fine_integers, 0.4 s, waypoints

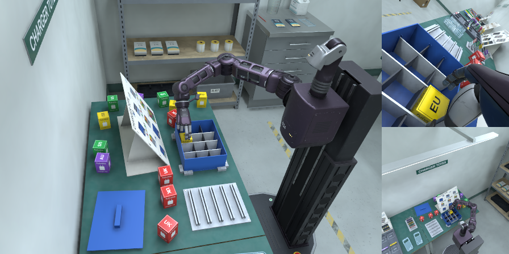R 508 -181 99, -1 3 -100, 1 100 3, 65, tips 13 1 105, 20 78 106, 5 78 105, -8 34 55, -18 34 49. Base. Camera 737 810 998, -19 -74 -65, -98 20 6
50765,-18103,9902,-115,-31359,-446,6457,1266,77,10455,1969,7782,10561,531,7806,10532,-844,3379,5494,-1802,3361,4922,0,0,0

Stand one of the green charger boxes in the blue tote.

50108,-23737,12786,-3964,-31144,-460,6644,1270,-32,10451,1964,7869,10555,527,7902,10529,-844,3377,5574,-1802,3261,5022,-5,12,0
